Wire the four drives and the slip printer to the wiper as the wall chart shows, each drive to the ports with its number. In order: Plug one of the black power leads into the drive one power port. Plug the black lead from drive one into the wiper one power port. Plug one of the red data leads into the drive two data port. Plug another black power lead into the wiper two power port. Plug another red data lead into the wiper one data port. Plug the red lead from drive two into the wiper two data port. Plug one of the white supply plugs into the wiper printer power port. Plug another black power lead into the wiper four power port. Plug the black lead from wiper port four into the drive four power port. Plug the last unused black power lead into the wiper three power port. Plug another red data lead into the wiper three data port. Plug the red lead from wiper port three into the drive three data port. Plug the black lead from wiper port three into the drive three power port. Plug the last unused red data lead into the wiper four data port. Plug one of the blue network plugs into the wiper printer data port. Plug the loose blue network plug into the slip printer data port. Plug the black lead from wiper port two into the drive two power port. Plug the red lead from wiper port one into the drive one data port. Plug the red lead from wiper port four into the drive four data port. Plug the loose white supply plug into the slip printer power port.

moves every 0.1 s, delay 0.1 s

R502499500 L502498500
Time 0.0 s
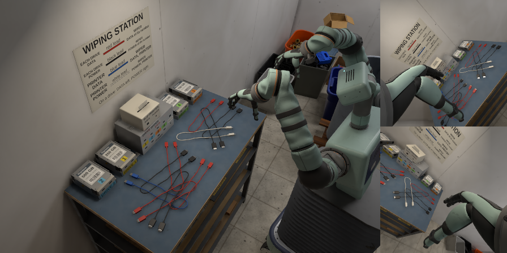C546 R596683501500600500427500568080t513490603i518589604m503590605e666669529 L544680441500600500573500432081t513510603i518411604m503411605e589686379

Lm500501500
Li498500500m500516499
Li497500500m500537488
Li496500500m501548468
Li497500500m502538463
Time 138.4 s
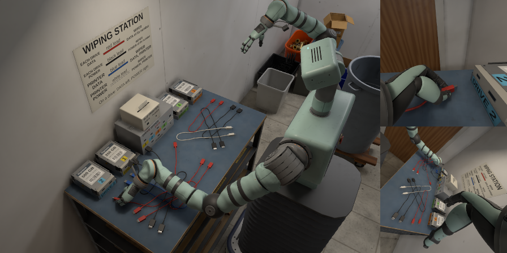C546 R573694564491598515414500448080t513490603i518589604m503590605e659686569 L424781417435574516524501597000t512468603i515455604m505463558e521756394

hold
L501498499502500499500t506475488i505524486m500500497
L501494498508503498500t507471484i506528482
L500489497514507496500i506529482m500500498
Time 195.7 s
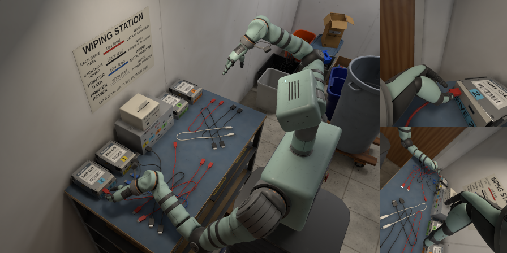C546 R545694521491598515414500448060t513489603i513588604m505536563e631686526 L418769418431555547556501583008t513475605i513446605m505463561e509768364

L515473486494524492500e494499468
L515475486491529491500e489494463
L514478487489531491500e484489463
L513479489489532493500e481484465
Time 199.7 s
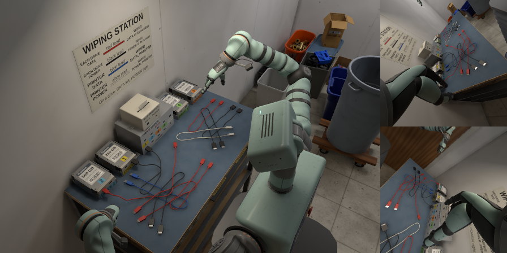C546 R523694492491598515414500448060t513489603i513588604m505536563e609686497 L438726364483598502484499401007t513475605i513446605m505463562e463731291

hold
hold
hold
hold
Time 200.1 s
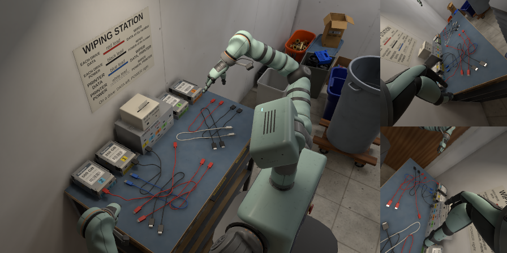C546 R522694491491598515414500448060t513489603i513588604m505536563e608686497 L437727363483599502484500401007t513475605i513446605m505463562e463731291

hold
hold
hold
R500499497499498501500
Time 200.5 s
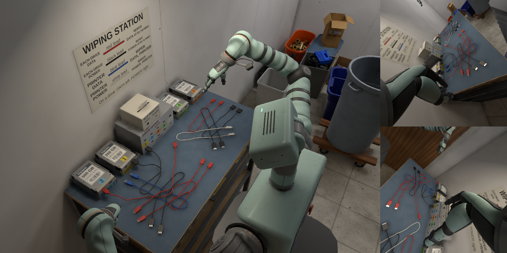C546 R523694491491598515415500448060t513489603i513588604m505536563e608686497 L437727363483598502484499401007t513475605i513446605m505463562e463731291

R497498491498495502500
R494498486497492504500e497501501
R492498482494490507500e500500500
R491496478492487509500e499503501
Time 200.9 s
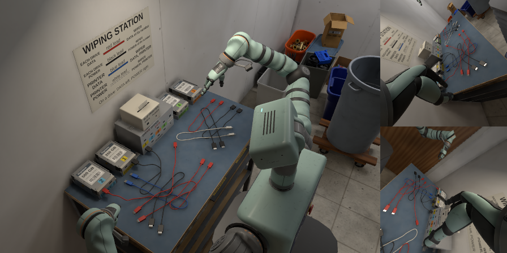C546 R519694485481598506423489437060t513489603i513588604m505536563e608686497 L437727363483599502484500401007t513475605i513446605m505463562e463731291

R490494474490485511500e496505502
R488491470487484513500e496505502
R487486467485484516500e495505502
R486481467482486519500e493509503
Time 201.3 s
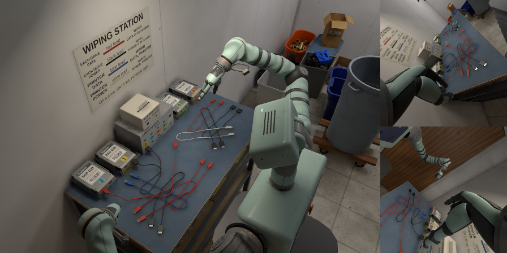C546 R512689470462591481445461426060t513489603i513588604m505536563e606688498 L437727363483599502484499401007t513475605i513446605m505463562e463731291

R485477468479489520500e494509503 Le500500501
R485473473476492520500e494508502
R484470479474497519500e493509502 Le499501501
R482468488472502518500e493510503
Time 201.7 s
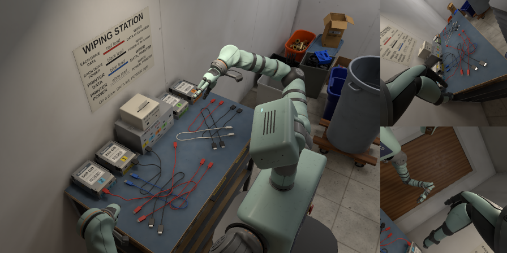C546 R505678460444568452465429439060t513489603i513588604m505536563e603691499 L437727363483599502484499401007t513475605i513446605m505463562e463731291

R479471497471507514500e493511503
R476477506470512509500e492509502
R473487515471516504500e492510502
R471498521473518497500e492511502
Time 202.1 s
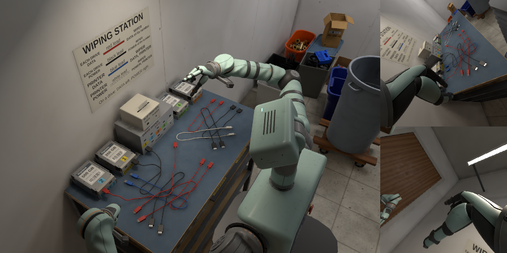C546 R492667463426532441470406486060t513489603i513588604m505536563e600694500 L437727363483599502484499401007t513475605i513446605m505463562e463731291

R470514523476519490500e491513502
R471526521479518484500e493512502
R475540516482516478500e491511502
R481550509485512473500e493510501
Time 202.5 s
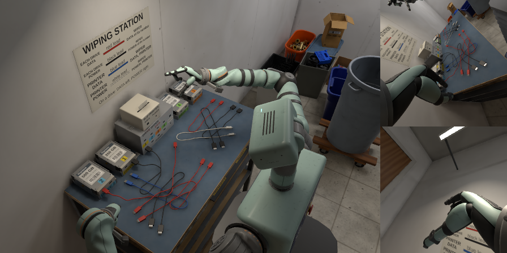C546 R480681472422537450446419524060t513489603i513588604m505536563e597699501 L437727363483599502484499401007t513475605i513446605m505463562e463731291

R489556500488507471500e492509500
R496559492491502470500e494509501
R504556484493497470500e492507500
R511552478494493471500e493506500
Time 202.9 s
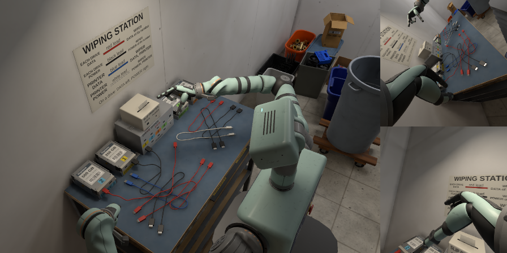C546 R479705468440558445420450534060t513489603i513588604m505536563e594703501 L437727363483599502484499401007t513475605i513446605m505463562e463731291

R517544474495490474500e495504500
R520538472495488477500
R521529473495487481500
R521522476496487484500
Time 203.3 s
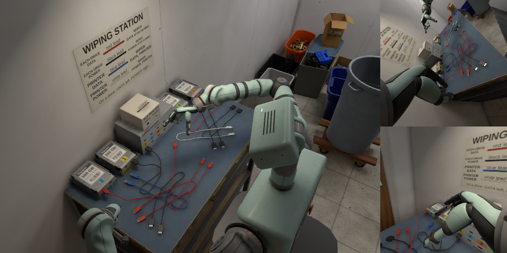C546 R487723456473568432404483521060t513489603i513588604m505536563e593705501 L437727363483599502484500401007t513475605i513446605m505463562e463731291

R520515480496489488500
R517510484497491491500
R512506488498493493500
R507502493498495496500
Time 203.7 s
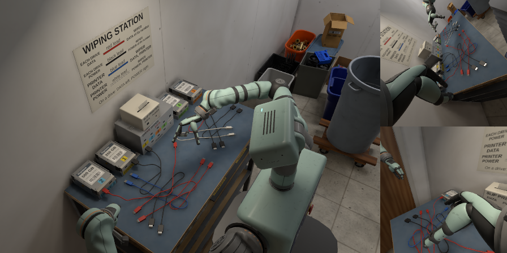C546 R495729448494567426400499507060t513489603i513588604m505536563e592706501 L437727363483598502484500401007t513475605i513446605m505463562e463731291

R503500497
hold
hold
R493506490t500501501i500498501
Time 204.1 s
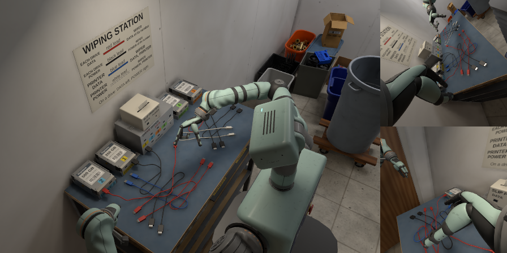C546 R495730447496567426400500506060t513489603i513588604m505536563e591707501 L437727363483598502484500401007t513475605i513446605m505463562e463731291

R484515480t500507501i500493501
R476523471t500511501i500488501
R470529464t500512501i500488500
R466532460i500489500
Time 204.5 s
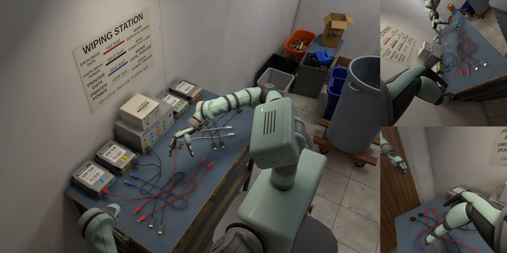C546 R483742434496566425400500505042t513501606i513575605m505536563e577714499 L437727363483599502485499401007t513475605i513446605m505463562e463731291

R466533458t500507500i500489500
R466534458t500504498i500489500
R466534459t500507499i500496500
R469535462t500509500i500496500
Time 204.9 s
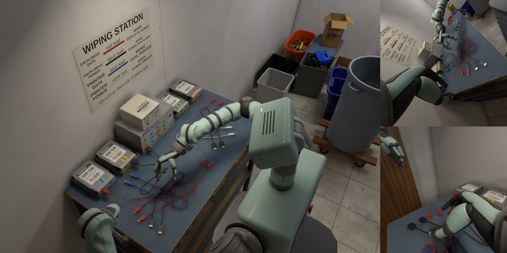C546 R469755418497566425400500505031t513506605i513565606m505536563e557726489 L437727363483599502485499401007t513475605i513446605m505463562e463731291

R474536468501502500500t500505500i500499500
R484534480t500510499i501485497m500500498
R493527491t499500500i500499500m500500499
R498515498t500502500i500499500
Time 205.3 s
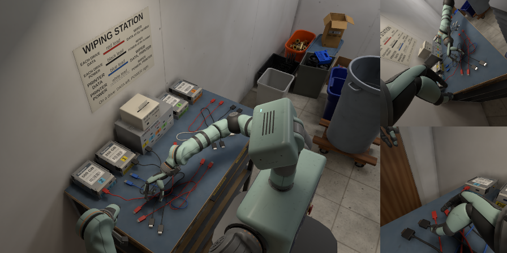C546 R461771408496567426400501506020t513514604i514558605m505536562e549735479 L437727363483599502485500401007t513475605i513446605m505463562e463731291

R501504500t500501500i499506501m500500501
hold
hold
hold
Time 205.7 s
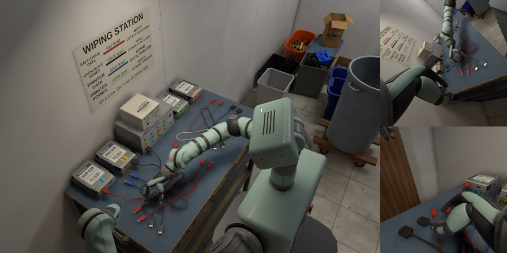C546 R461772408496567426400501506021t513516604i513562605m505536562e549736478 L437727363483599502484500401007t513475605i513446605m505463562e463731291

hold
R501498501
hold
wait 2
R501501491
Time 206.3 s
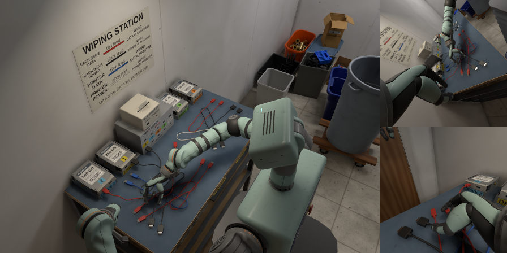C546 R461772407496567426400500506021t513516604i513562605m505536562e549736478 L437727363483599502484500401007t513475605i513446605m505463562e463731291

R500504481
R500507476
R500509476500501501500
R501513480
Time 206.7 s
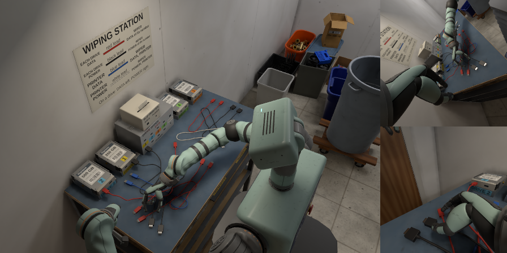C546 R460775398495567426400500507021t513516604i513562605m505536563e546741472 L437727363483599502484500401007t513475605i513446605m505463562e463731291

R501516486
R501514493
R502511498
R502506500
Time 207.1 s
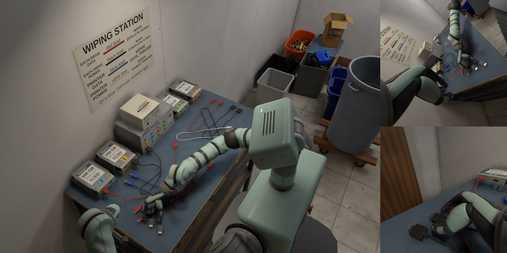C546 R460782394495567426400500507021t513516604i513562605m505536563e546746468 L437727363483599502484500401007t513475605i513446605m505463562e463731291

hold
Rt499500500
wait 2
Rt499503500i500498500
Rt499508500i500492500
Rt499503500i500497500
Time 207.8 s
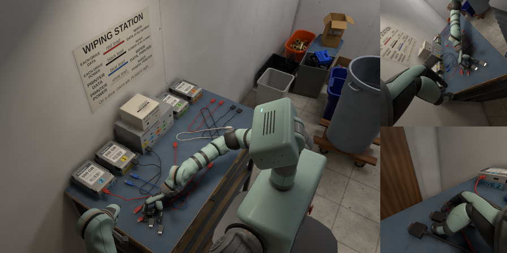C546 R460782395495567426400500507020t514516604i513562605m505536562e546746468 L437727363483599502484500401007t513475605i513446605m505463562e463731291

Rt500512497i501488497m500500498
Rt501520494i502479493m500500497
Rt501522494i503478493
Rt500515496i502487496m500500497
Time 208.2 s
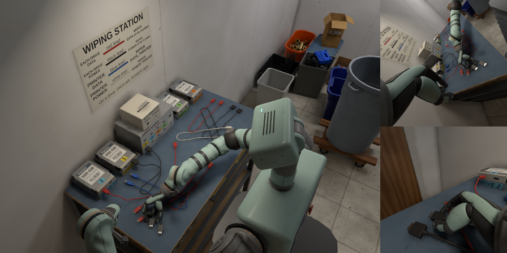C546 R460783394495567426400500507008t514524603i514553604m505536560e546746468 L437727363483599502484500401007t513475605i513446605m505463562e463731291

Rt500516495i502485495m500500497
Rt500517495i501483494
Rt499510497i500489497m500500497
Rt500508498i501492498
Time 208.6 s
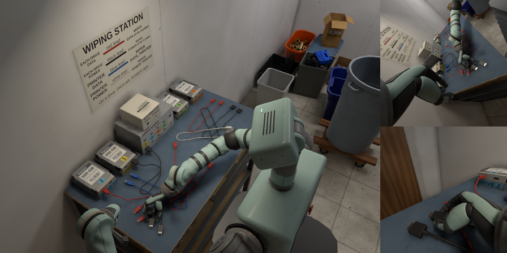C546 R460783394495567426400500507008t514525604i514554604m505536557e546746468 L437727363483599502484500401007t513475605i513446605m505463562e463731291

R501497500t500512496i501488496m500500497
R501486500t501514495i502486495
R500473500500501500500t500512496i501488496m500500498
R495470499500508500500t500505499i501494499m500501498
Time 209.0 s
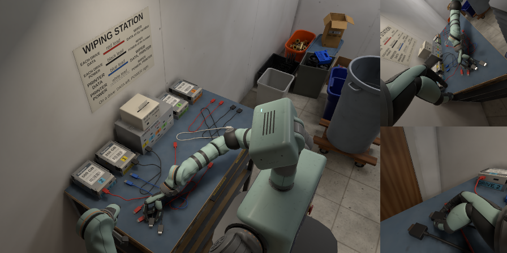C546 R460779394494567426400500508008t514525604i513554605m505536554e545744469 L437727363483599502484500401007t513475605i513446605m505463562e463731291

R490474497500516500500
R484483496500522500500t500506499i501493498
R481492497500526500500t501509498i502491497
R480497497500527501500t501512496i502489496
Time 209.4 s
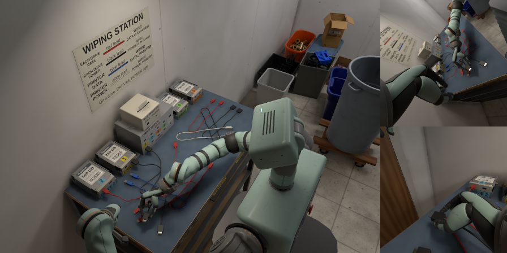C546 R453770394476567430405501532009t513523604i513554605m505537553e545752459 L437727363483599502484500401007t513475605i513446605m505463562e463731291

R480499497500527501500t501514496i502488496e495520457
R480501497500527501500t501516495i502486495e492513455
R480505497500526501500t501517494i502484494e489505460
R482515500501521500500e486495476
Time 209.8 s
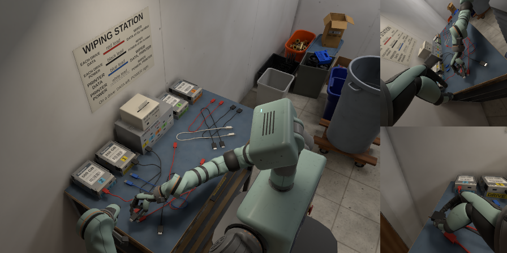C546 R443770393451567444425501567008t513524604i513554605m505537552e541758441 L437727363483599502484500401007t513475605i513446605m505463562e463731291

R485524505501514500500t502520493i503481493e486490490
R490523507500508501500e489489500
R495517507e492490505
R499508504e495494504
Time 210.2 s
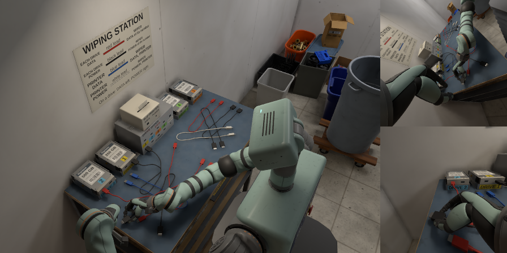C546 R436781396441567455439500579008t513525604i514553605m505537552e537754440 L437727363483599502484500401007t513475605i513446605m505463562e463731291

R501501501t502516495i501484494
Rt502510498i500490497
Rt502508498i500492498
hold
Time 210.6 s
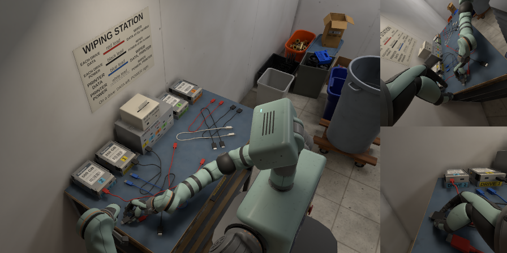C546 R436782396441567455439500579009t513524604i513553605m505537552e536753441 L437727363483599502484500401007t513475605i513446605m505463562e463731291

Rt501507498i501494498
Rt500502499i501498499
Rt499499500i500500499
Rt500498500i500501500
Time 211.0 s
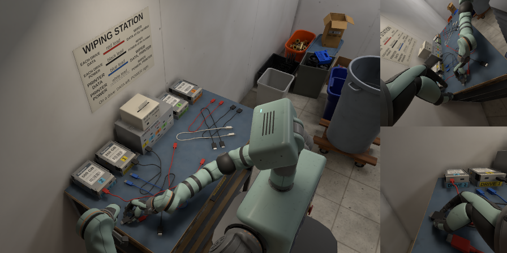C546 R436782396441567455439500579010t514524604i513555605m505537552e536753441 L437727363483599502484500401007t513475605i513446605m505463562e463731291

Rt500498500i500501500
Rt500498500i500502500
Rt500494500i500505500m500500502
Ri500506500m500500505
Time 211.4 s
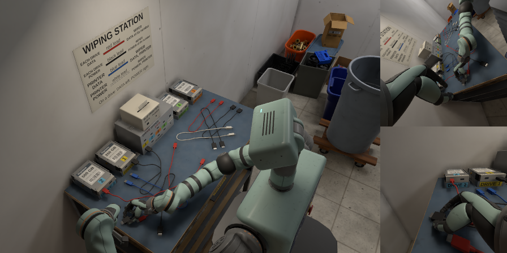C546 R436782396441567455439500579013t514521604i513556605m505537552e536753441 L437727363483599502484500401007t513475605i513446605m505463562e463731291

Ri500505501m500500506
Rt499498501m500500505
Rm500500505
Rm500499504
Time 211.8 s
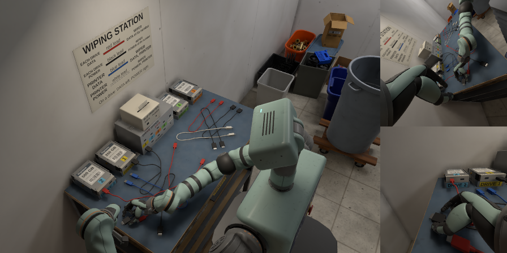C546 R436782396441567455439500579021t513516604i513562605m505537559e536753441 L437727363483599502484500401007t513475605i513446605m505463562e463731291

hold
hold
R504488502
R508478505
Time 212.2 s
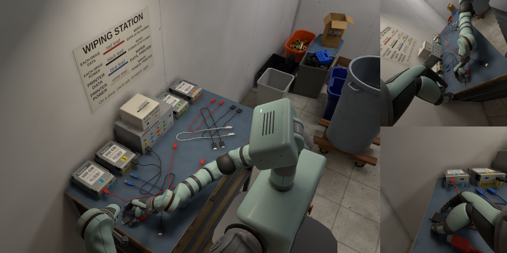C546 R436780396441567455439500579021t513516605i513562606m505536562e537753441 L437727363483599502484500401007t513475605i513446605m505463562e463731291

R516479511
R522483516e513505520
R523488517500499500500
R519492514
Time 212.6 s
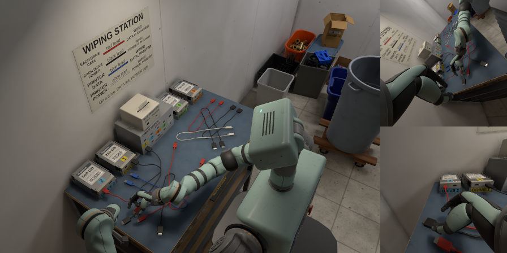C546 R445772403442567454438500579021t513516605i513562606m505536562e542756449 L437727363483599502484500401007t513475605i513446605m505463562e463731291

R511495507
hold
R501499500
hold
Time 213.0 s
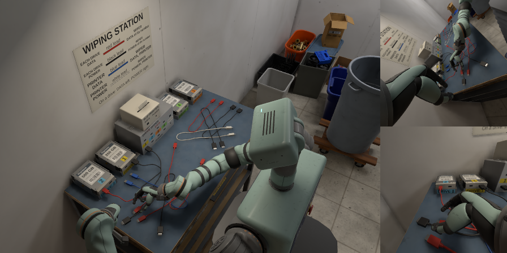C546 R447772404442567454438500579021t513516605i513562606m505536562e544757451 L437727363483599502484500401007t513475605i513446605m505463562e463731291

R502497501
R502490501
R501483500
R501481499
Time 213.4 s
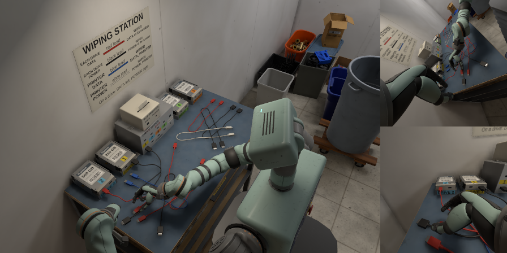C546 R447768404442567454438500579021t513516605i513562606m505536562e544756451 L437727363483599502484500401007t513475605i513446605m505463562e463731291

R501482500
R501488500e495495501
hold
hold
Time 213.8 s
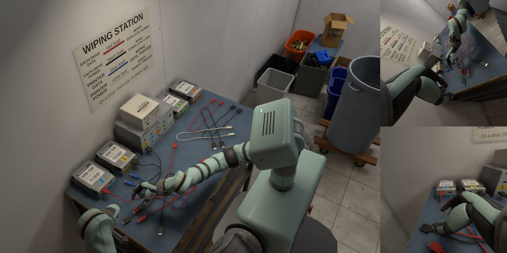C546 R446763404442567454438500579021t513516605i513562606m505536562e542755451 L437727363483599502484500401007t513475605i513446605m505463562e463731291

hold
B500505500
B499517500
B499530500
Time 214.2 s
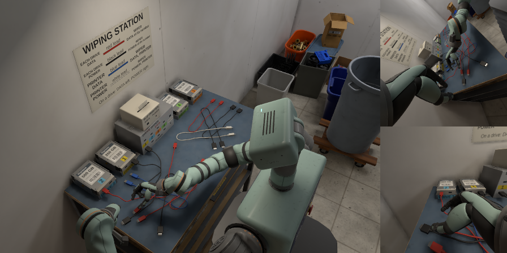C546 R446763402441567454438500579021t513516605i513562606m505536562e541755448 L436726362483598502484499401007t513475605i513446605m505463562e461731288

B499538500
B498538499
B498527499
R504498504 B500512500
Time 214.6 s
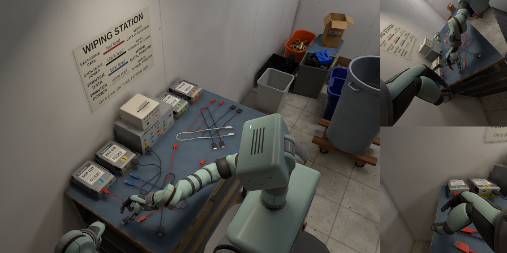C546 R436764386442568455438500579021t513516605i513562606m505536562e533755435 L426728345484599503484501401007t513475605i513446605m505463562e453731276

hold
hold
hold
hold
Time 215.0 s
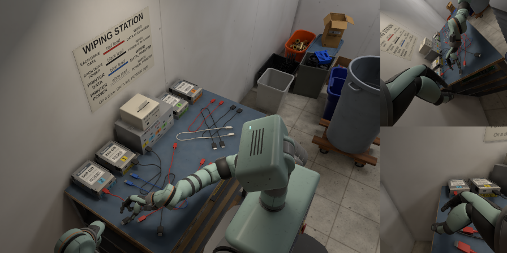C546 R438763390441566454438500579021t513516605i513562606m505536562e533755436 L428726349483598502484499401007t513475605i513446605m505463562e453731276

hold
hold
hold
hold
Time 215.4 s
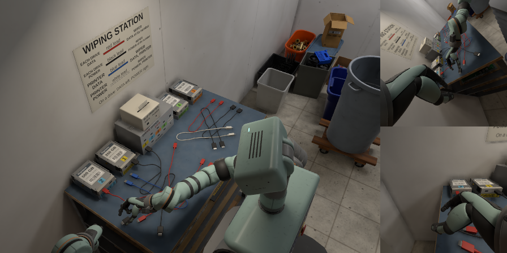C546 R436764388442567454438500579021t513516605i513562606m505536562e533755435 L427727346483599502484500401007t513475605i513446605m505463562e453731276

hold
R508501510500501500500
R515504520
R521507529500502500500e523507522
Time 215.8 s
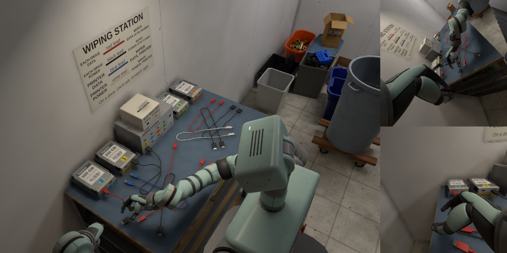C546 R440765393441567455439500579021t513516605i513562606m505536562e537756438 L427727347483599502484500401007t513475605i513446605m505463562e453731276

R524510532500503500500e527506523
R519513526500503500500e523505517
R512514516
R506509507
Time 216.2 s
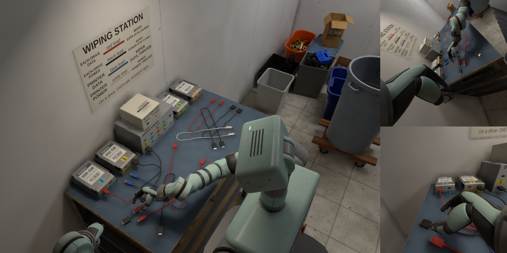C546 R448771404440567457442500581021t513516605i513562606m505536562e547759446 L428727347483598502484500401007t513475605i513446605m505463562e453731276

hold
hold
hold
R494501495499499502500
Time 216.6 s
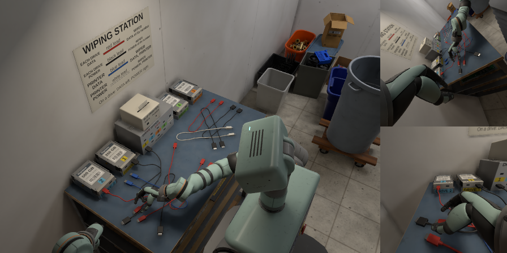C546 R448772404440567457442500581021t513516605i513562606m505536562e547759446 L427727347483599502484500401007t513475605i513446605m505463562e453731276

R486505490498498503500
R481507487498496503500
R481509486498496503500
R485513488e488497492
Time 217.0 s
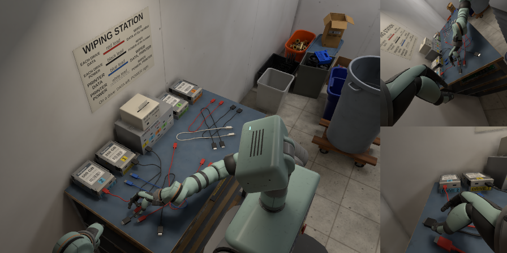C546 R439776398439563452438500578021t513516605i513562606m505536562e542758442 L427727347483599502484500401007t513475605i513446605m505463562e453731276

R490516492499499501500
R495515496
R499511499
R501505499
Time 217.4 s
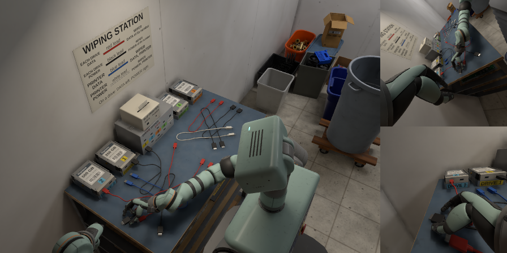C546 R436782396439562451438500578021t513516605i513562606m505536562e540759440 L427727347483599502484500401007t513475605i513446605m505463562e453731276

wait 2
Rt499499499
Rt499504500i500497500
Rt499506500i499494500
Rt500505500i500494500
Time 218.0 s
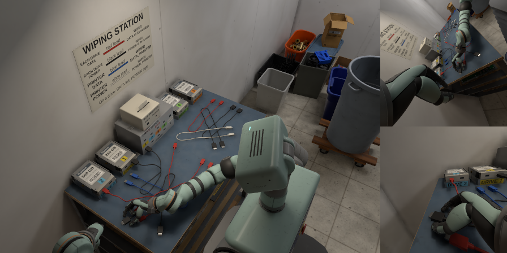C546 R436782396439562451437500578019t513517605i513562606m505536562e540759439 L427727347483599502484500401007t513475605i513446605m505463562e453731276

Rt499506500i500493500
Rt499506499i500492499
hold
Rt500508498i501490498
